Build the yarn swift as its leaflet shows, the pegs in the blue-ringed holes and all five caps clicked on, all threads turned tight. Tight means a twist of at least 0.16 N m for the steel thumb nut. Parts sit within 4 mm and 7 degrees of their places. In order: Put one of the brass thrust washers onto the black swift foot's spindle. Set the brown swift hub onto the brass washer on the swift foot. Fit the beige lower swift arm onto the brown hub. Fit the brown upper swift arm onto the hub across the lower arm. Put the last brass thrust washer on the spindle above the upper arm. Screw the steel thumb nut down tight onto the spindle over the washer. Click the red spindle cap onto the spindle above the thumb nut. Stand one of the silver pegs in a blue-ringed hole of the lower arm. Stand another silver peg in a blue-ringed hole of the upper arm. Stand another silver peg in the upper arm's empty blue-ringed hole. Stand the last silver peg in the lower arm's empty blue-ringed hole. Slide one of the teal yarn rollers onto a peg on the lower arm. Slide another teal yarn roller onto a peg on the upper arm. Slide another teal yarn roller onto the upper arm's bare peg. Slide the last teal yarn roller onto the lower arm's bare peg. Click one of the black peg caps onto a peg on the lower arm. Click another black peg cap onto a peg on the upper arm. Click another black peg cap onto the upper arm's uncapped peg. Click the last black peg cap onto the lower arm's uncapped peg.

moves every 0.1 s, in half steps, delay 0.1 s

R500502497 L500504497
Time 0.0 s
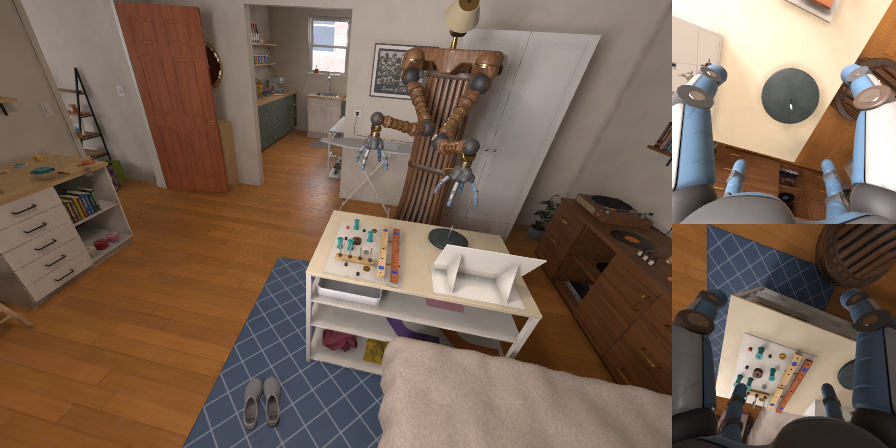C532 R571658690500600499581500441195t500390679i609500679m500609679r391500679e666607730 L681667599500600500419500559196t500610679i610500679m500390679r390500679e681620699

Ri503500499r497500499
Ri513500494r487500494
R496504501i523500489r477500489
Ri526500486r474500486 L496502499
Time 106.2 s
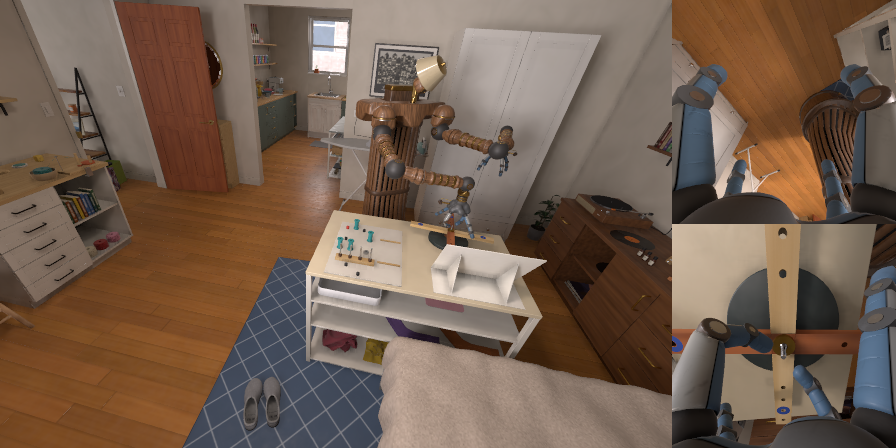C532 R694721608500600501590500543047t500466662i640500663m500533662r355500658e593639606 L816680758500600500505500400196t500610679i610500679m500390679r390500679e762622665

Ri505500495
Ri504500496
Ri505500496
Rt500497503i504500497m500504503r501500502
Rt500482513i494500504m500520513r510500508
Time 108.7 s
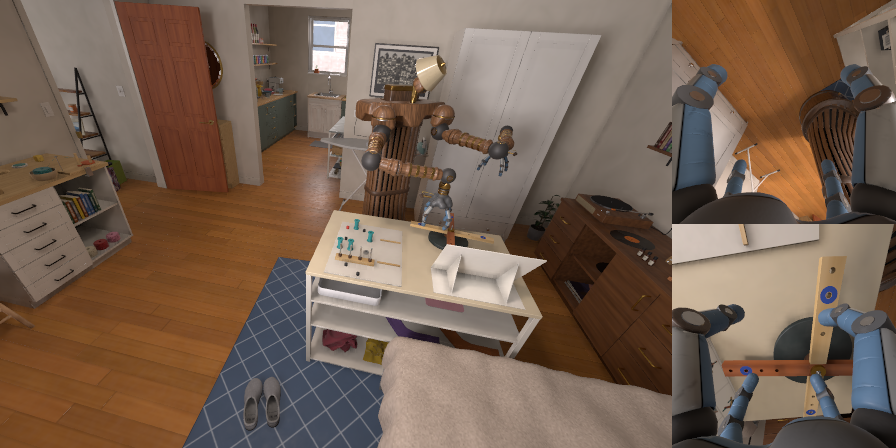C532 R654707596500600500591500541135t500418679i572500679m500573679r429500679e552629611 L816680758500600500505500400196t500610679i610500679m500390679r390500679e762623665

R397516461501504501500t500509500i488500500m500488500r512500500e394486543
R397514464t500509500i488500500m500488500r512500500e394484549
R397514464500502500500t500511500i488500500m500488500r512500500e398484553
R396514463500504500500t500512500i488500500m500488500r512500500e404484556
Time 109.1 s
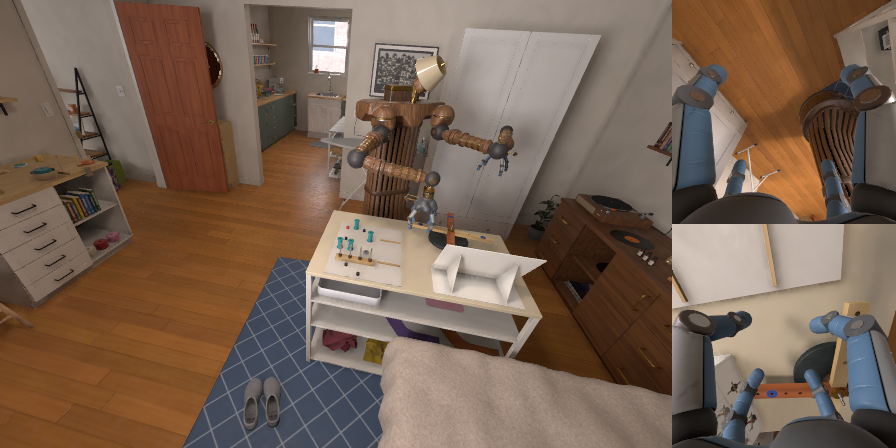C532 R631709588500600500592499539109t500430679i558500679m500559679r444500679e534629619 L816679758500600500505500400196t500610679i610500679m500390679r390500679e762622665

R396516463t500512500i488500500m500487500r512500500e406482559
R396516463499504501500t500512500i487500500m500487500r512500500
R398514463t500513500i487500500m500487500r512500500
R398514463t500513500i487500500m500487500r512500500
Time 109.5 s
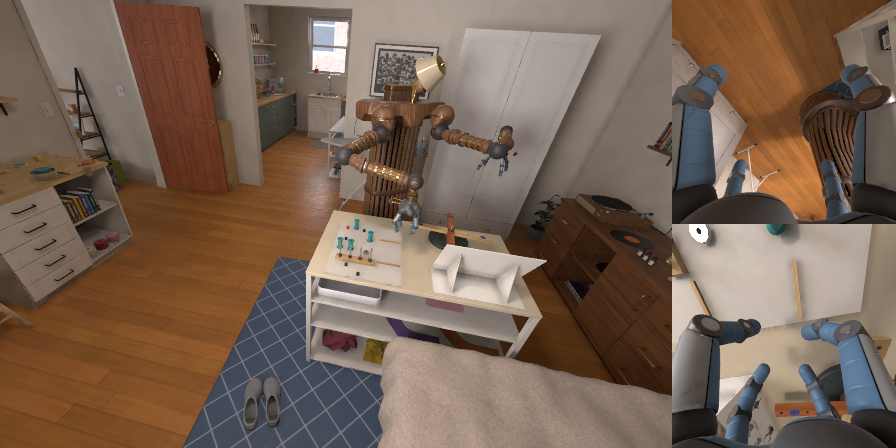C532 R608712581500600500593500537077t500446679i543500679m500543679r458500679e520630629 L816679758500600500505500400196t500610679i610500679m500390679r390500679e762623665

R397516464501502501500t500513500i494500500m500494500r506500500e423480565
R396518463501504501500t500513500i495500500m500494500r505500500e430482563
R398520463t500502499i496500499m500496499r503500499e435488565
R400522464499502501500t500503498i491500497m500490497r508500497e437490565
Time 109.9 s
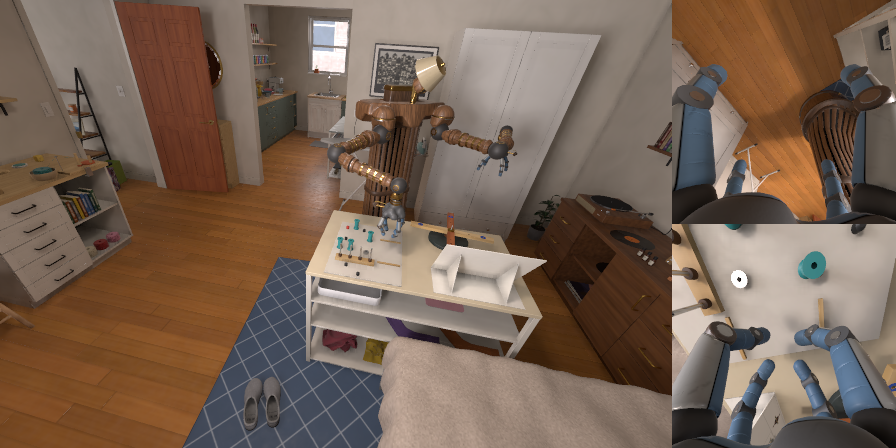C532 R585715573500600501593499536051t500463679i533500679m500534679r467500679e510630638 L816679758500600500505500400196t500610679i610500679m500390679r390500679e762622665

R405526467t500505500i499500500m500499500r501500500e445488558
R414528470t500504500i497500499m500497499r503500499
R431530473t500506498i493500497m500493497r507500497
R448540478t500502501i503500501m500503501r497500501
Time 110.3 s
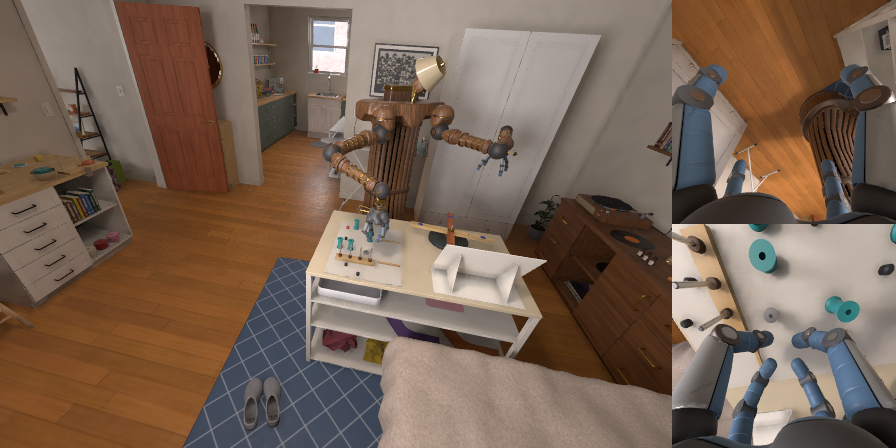C532 R564720567500600501594500535042t500467678i528500678m500529678r472500678e505632643 L816679758500600500505500400196t500610679i610500679m500390679r390500679e762623665

R469544486t500501501r495500502
R487540493m500506502
R500532497
R501522496
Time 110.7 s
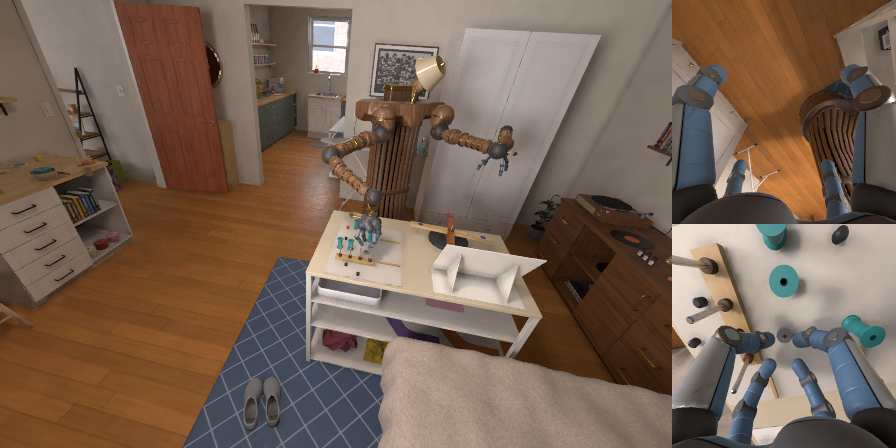C532 R558729565500600501594500535043t500468679i531500679m500531679r469500679e505637644 L816679758500600500505500400196t500610679i610500679m500390679r390500679e762623665

R501514496e473486530
R503510497e472484531
Re470486532
hold
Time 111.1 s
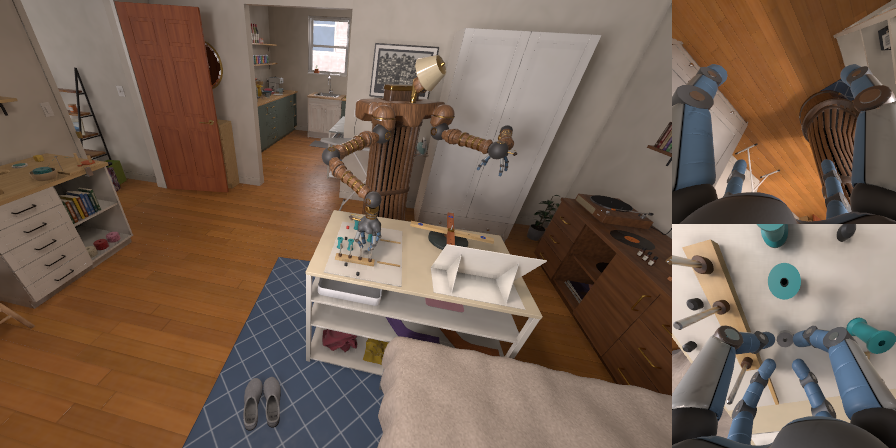C532 R559731565500600500594500535044t500469679i532500679m500532679r469500679e506638644 L816679758500600500505500400196t500610679i610500679m500390679r390500679e762623665

R501504496
hold
hold
R501512499
